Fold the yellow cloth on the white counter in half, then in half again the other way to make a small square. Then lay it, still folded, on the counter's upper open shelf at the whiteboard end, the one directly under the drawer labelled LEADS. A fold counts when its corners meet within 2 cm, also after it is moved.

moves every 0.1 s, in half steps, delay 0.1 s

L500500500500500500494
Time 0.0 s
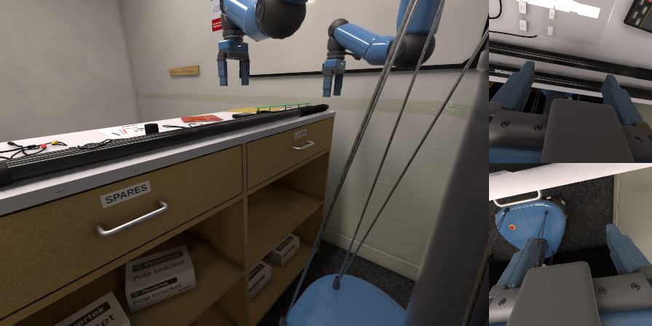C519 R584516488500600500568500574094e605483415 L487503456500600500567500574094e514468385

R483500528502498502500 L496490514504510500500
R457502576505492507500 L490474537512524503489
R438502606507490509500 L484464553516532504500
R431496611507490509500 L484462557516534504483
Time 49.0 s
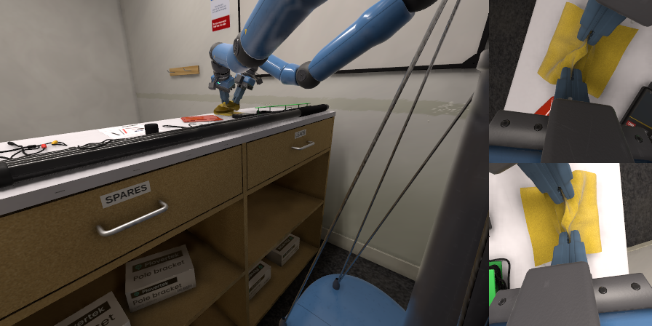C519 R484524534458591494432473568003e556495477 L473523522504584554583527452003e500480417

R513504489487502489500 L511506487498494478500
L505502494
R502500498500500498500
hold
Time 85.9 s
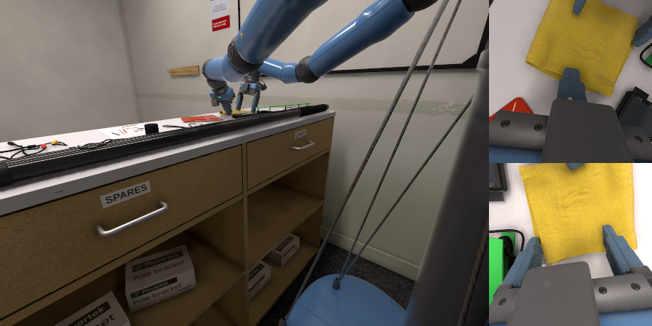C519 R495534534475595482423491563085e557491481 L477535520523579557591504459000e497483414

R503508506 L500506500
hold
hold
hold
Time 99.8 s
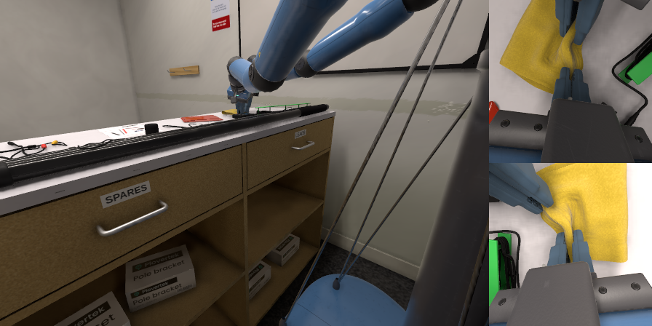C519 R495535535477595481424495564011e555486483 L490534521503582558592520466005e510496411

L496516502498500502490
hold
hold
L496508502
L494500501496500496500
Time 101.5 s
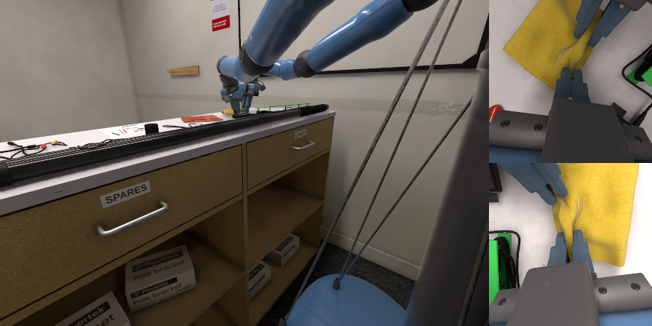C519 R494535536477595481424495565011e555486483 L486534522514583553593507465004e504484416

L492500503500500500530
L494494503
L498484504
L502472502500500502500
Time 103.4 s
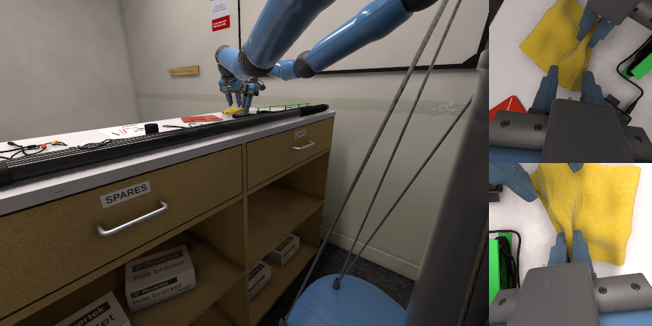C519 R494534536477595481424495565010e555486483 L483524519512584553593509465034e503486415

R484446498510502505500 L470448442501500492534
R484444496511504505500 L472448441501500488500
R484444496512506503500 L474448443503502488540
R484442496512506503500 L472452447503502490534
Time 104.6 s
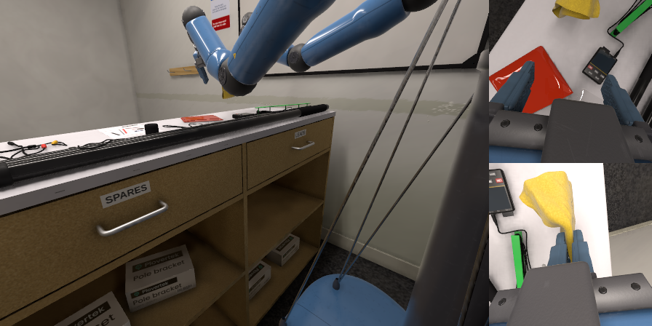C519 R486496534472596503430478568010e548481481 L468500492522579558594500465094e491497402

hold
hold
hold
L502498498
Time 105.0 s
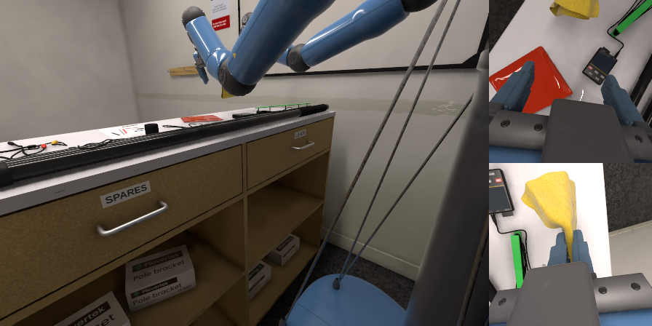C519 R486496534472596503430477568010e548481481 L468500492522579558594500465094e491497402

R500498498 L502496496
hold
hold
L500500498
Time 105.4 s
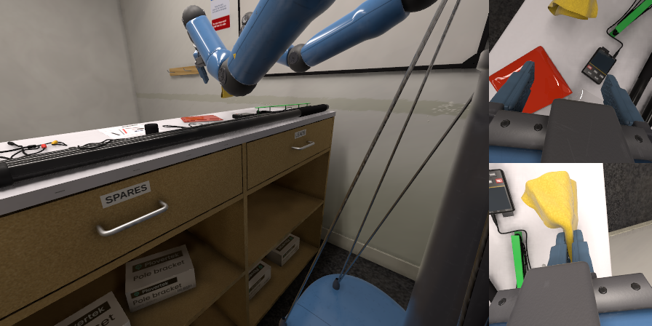C519 R486495534472596503430477568010e548481481 L469499492522579558594500465094e491497402

hold
hold
hold
hold
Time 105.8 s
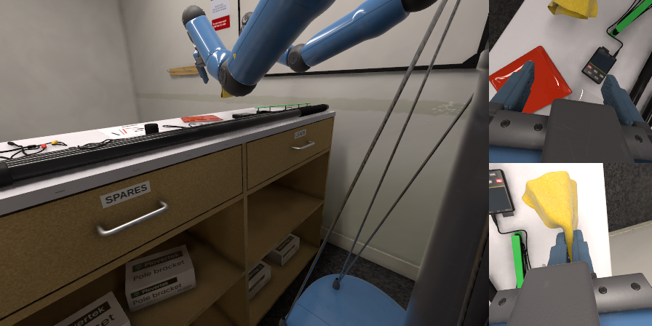C519 R486495534472596503430477568010e548481481 L469499492522579558594500465094e491497402

hold
hold
hold
hold
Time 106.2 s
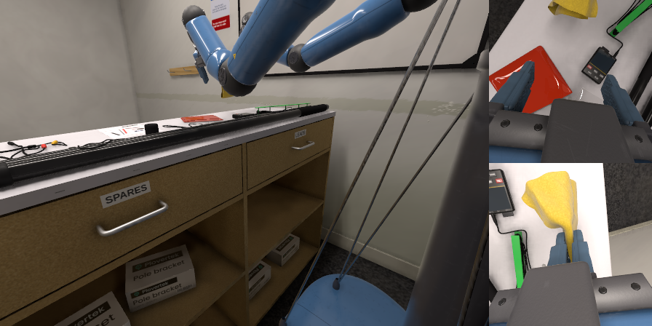C519 R486495534472596503430477568010e548481481 L469499492522579558594500465094e491497402

hold
hold
R488520515509498511500 L502504504500500500490
R477544530517498524500 L503510508500500500476
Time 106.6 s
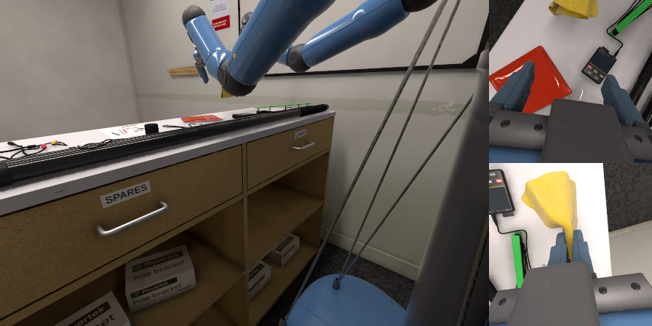C519 R486496534471595504430476568010e548481481 L469499492522579558594500465094e491497402

R476558534519496528500 L505516511500502500500
R482562532517494528500 L507520513498502502460
R496572522510492521500 L508526517498504502473
R513578507499492510500 L510530519498506502470
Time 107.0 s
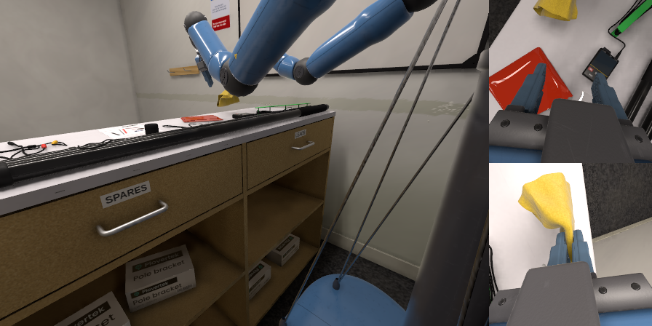C519 R481509541452587514435455561010e554492478 L470503495522580556593500464058e492497402

R531574493488494497500 L512538521496506502500
R542566483479494486500 L512540523496506502483
R544556481474494479500 L513536524498504502500
R540544484473494475500 L513532524498502504478
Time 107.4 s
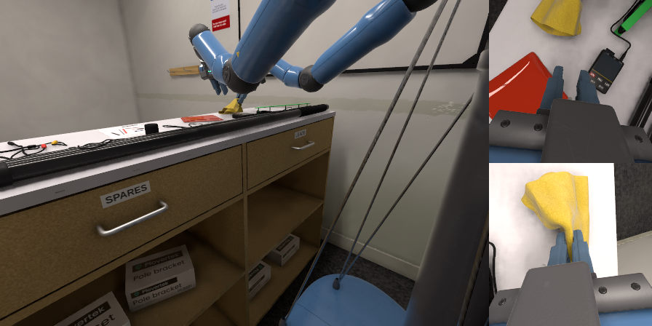C519 R488525539456590502430464562010e559499477 L472512500524581553591500459022e494496404

R530536485475496475500 L517534528501504506500
R524532487479498476500 L523534533503504508500
R511528493482500478500 L521530528503502506500
R500522500488500485500 L516518522
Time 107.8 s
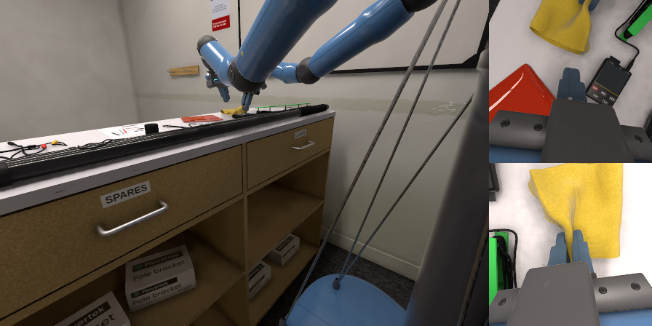C519 R494533536473595484424489564010e557491481 L476519506521582553590504457000e497495406

R498514500493500491500 L509508511500500502500
hold
L500500500500500500500
hold
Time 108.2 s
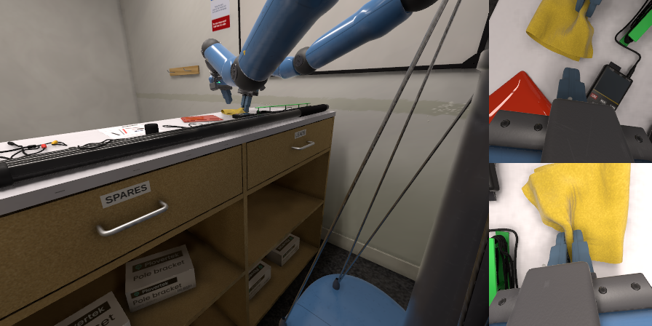C519 R494535537478596480424496565010e554483484 L478521508521582553590505457000e498495408

R498506500500500500528
R498504500
R496500504500500500540
R491496505502500502540
R491494505504500502540
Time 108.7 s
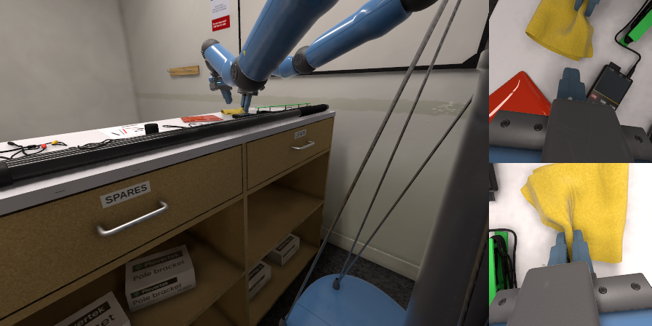C519 R494534537478596480424496565013e554482485 L478521508521582553590505457000e498495408

R493490505504500504540
R498484504505500507532
R504478498
R509476495 L500500498
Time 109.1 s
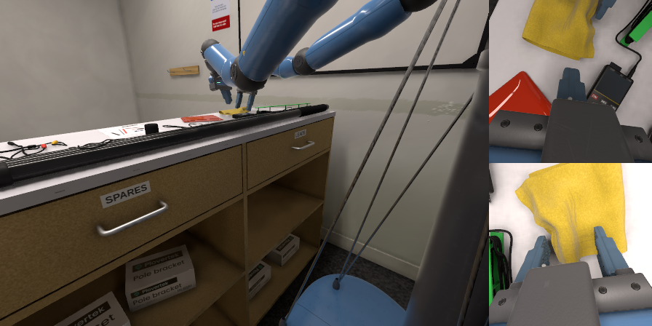C519 R493532538475595483424492565066e554483484 L478521509521582553590505457000e498495408

R506482497
hold
R500500500
hold
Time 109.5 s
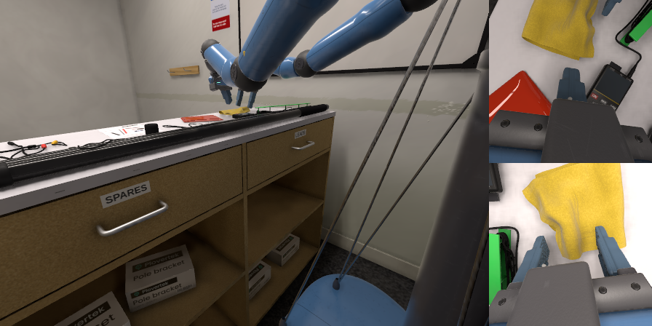C519 R494529538475595483424491565066e555485484 L478521508521582553590505457000e498495407

R498496500500500502483 L502502504
R485478494503498512500 L504516521506500497500
R471464489504498523464 L508530535511500495500
R459476485503498525500 L509530531511500495500
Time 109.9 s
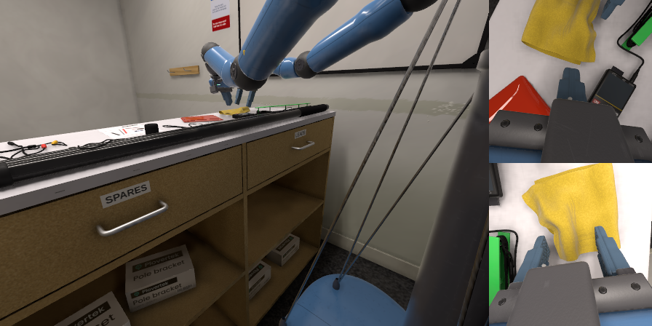C519 R491526537469594484424486564057e555486483 L478524511522580556590505457000e498494408

R451496485505496525461 L506520523508500497500
R448504482505496525500 L504516519506500499500
R448508480505498525479 L504518519504500498500
R446524478507496525500 L506524519
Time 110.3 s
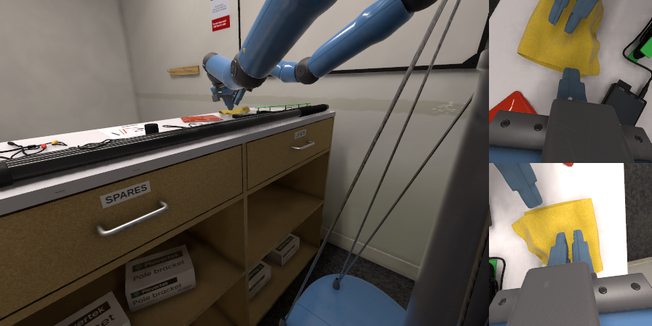C519 R481525533452587486427470561004e556492480 L479529517524576560590505457000e499493409

R449540474508496523500 L506526519502500498500
R468530482504498515500 L503518512
R490508495501500506500
R500498500500500502500
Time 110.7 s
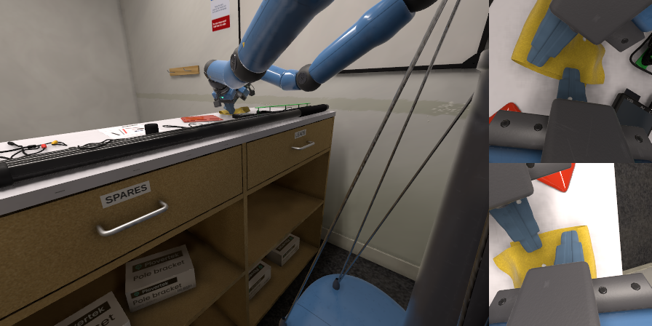C519 R472531529441580489431458558000e556498475 L480534520525576561590505457000e498489411

hold
R502500500 L502498500
R505502507496498504500 L507500507500502500500
R507506511493496509500 L511502513500504498500
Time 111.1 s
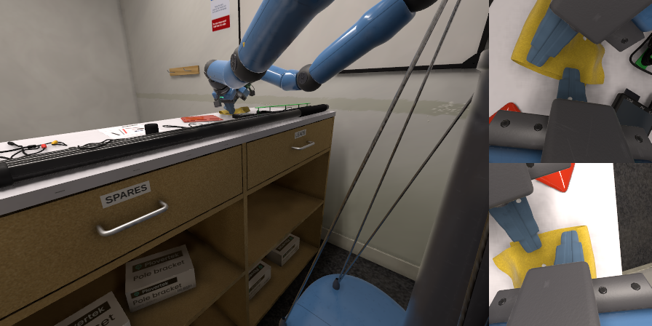C519 R472531529441580488431457558000e556498475 L481533520525576561590505457000e498489411

R505502509 L509502509
hold
hold
hold
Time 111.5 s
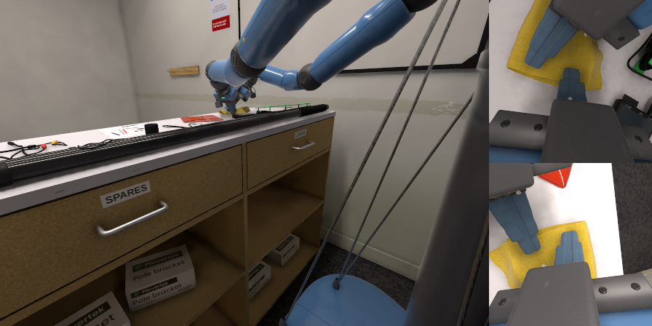C519 R473532531438577485432456559000e558497477 L482534522526575560589504456000e498486413

hold
hold
R502502502 L500500502
hold
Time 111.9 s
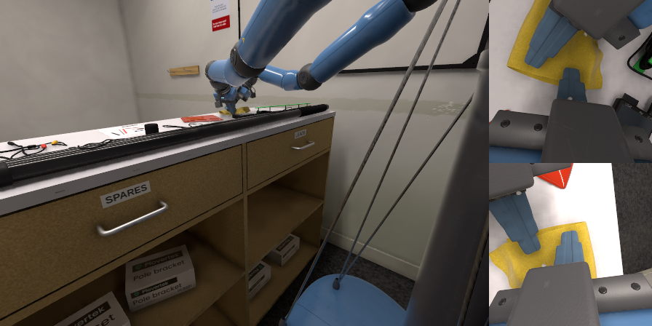C519 R473532531438577485432456559000e558497477 L482534522526575560590504456000e498486413

hold
hold
R500500498
R498506498 L498504498
R498508498
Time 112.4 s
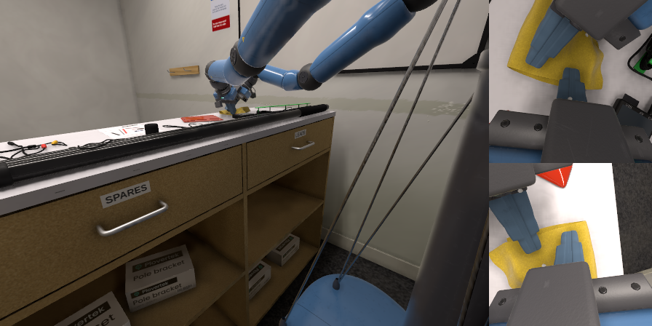C519 R473532531438577485432456559000e558497477 L482534522526575560590504456000e498485413

R500506500 L498504498
R500506502
R498506504 L498504498498500500500
R493504505
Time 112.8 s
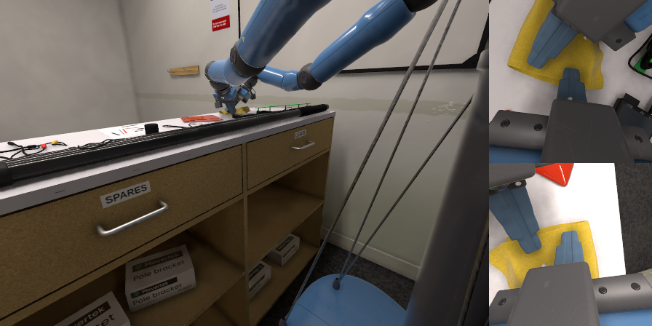C519 R473534531438577485432456559000e558497477 L482534522526575561590504456000e498485413

R491504507 L500506500
R491504507
R491506509
R489506509
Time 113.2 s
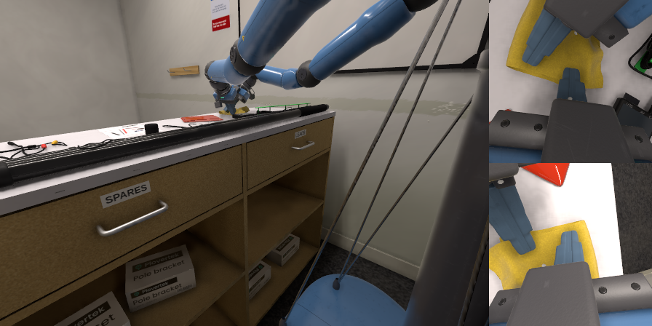C519 R471534532438577485432456559000e557495478 L482534522526575560590504456000e498485413

R491506509
R491506507
R493506505 L500506500
R496506504
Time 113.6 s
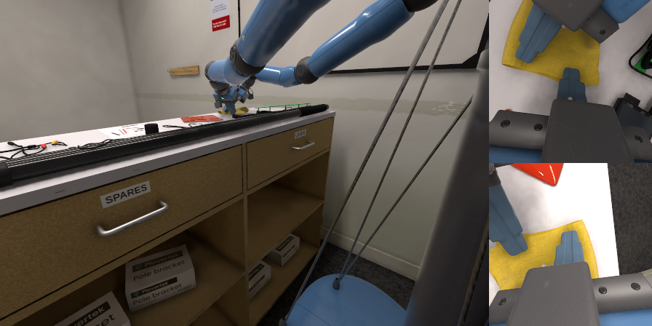C519 R470534534438577485432456559000e555491480 L481534522526575560590504456000e498485413

hold
hold
R496506502 L500508500
R496506504
R493506505
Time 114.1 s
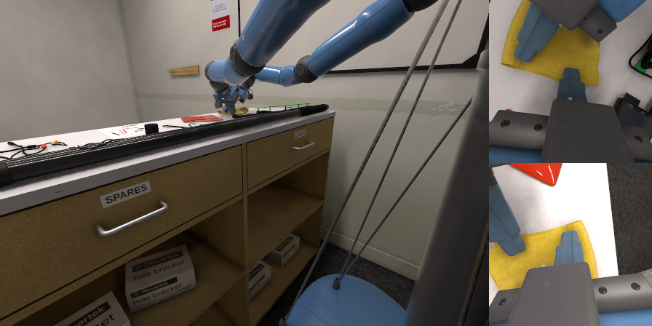C519 R469534534438577485432456559000e555491480 L481534522526575560590504456000e498485413

R491506505
R491506505
R491506507
R489506507
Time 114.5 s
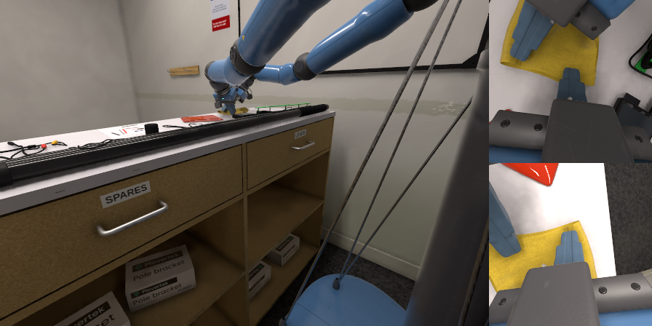C519 R468534535438577485432456559000e554488481 L481534522526575560590504456000e498485413

R491506505
hold
R496506502
hold
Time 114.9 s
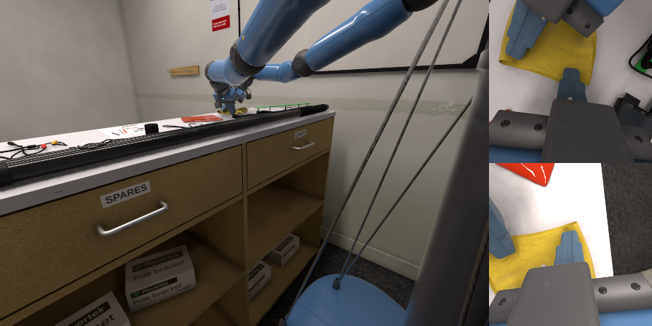C519 R467534536438577485432456559000e553485482 L481534522526575560590504456000e498485413

hold
R517480510499500492510
R538456520498502482527
R554452522494502477500
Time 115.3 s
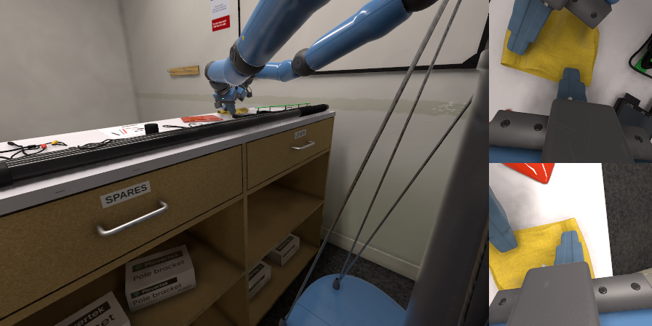C519 R470531537441580485430460559000e553484482 L481534522527575560590504456000e498485413

R565468517493502475540
R563488511492498477540
R556504504492494479540
R554512502490494481531
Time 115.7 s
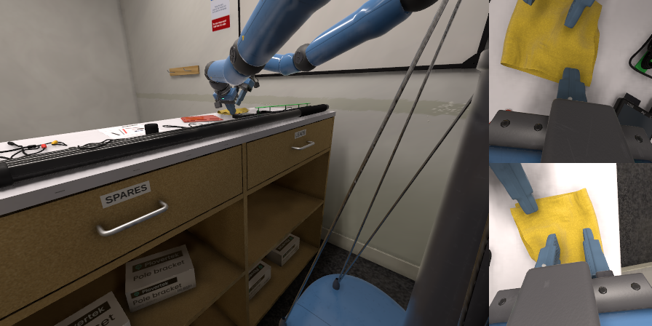C519 R483525540456588481424475560042e555480486 L481534522526575560590504456000e498485413

R550512501492494483500
R530506501495496489500
R510504501
hold
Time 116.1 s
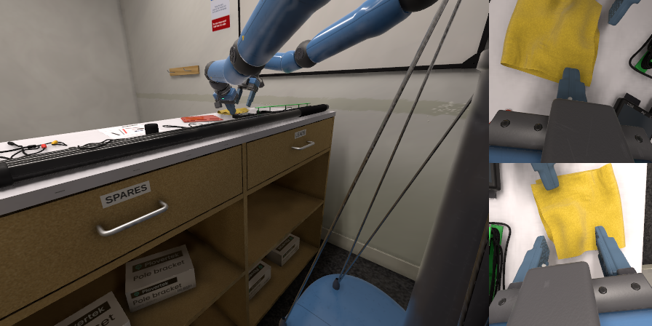C519 R492527540465590475420486559066e556476489 L481534522526575560590504456000e498485413

hold
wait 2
R498500502
R498502502
hold
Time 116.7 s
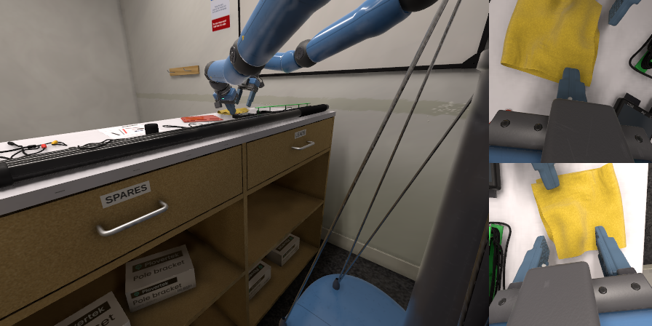C519 R491527540466590475420486559066e556476489 L481534522526575560590504456000e498485413

hold
hold
R495498508494526497497
R492494515490554495495
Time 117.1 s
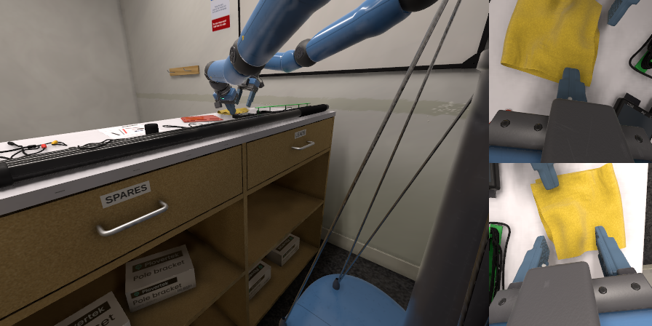C519 R491527541465590475422487561066e556476489 L481534522527575560590504456000e498485413

R492494517489564493500
R494494517489564493497
R490496515490566495500
R487498513492566497500
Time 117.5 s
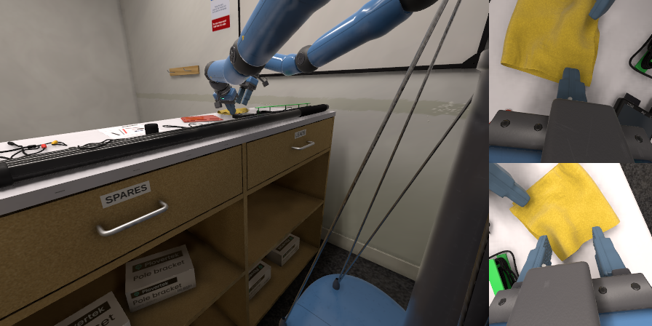C519 R490526544460591486459496591058e557481487 L481534522527575560590504456000e498485413

R481504508494564499500
R473508503498564504495
R470510499499566506500
R470514497499566506500
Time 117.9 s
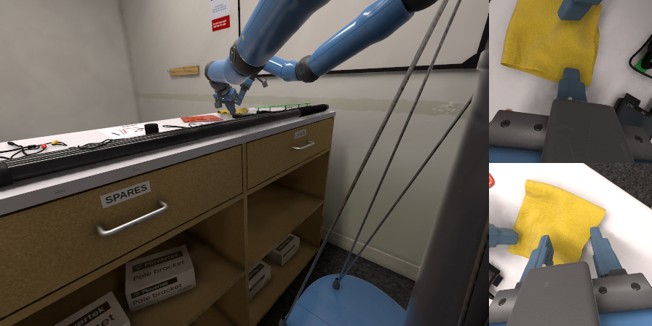C519 R485527545457590504507499600053e557490482 L481534522527575560590504456000e498485413

R472528497501562506500
R478540498501556506500
R488528499500534504500
hold
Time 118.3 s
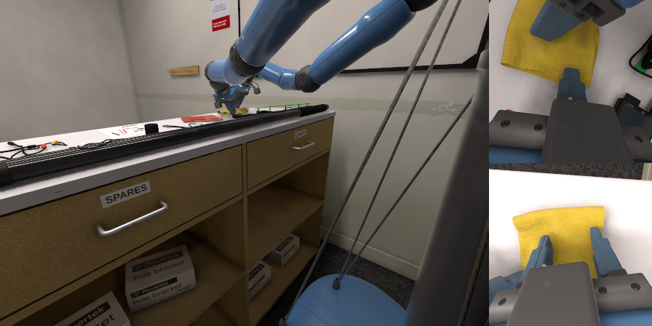C519 R480533545459588523549500587053e555499473 L481534522527575560590504456000e498485413

R500500500500502500497
R500502500500500500496
R500502500500498500509
hold
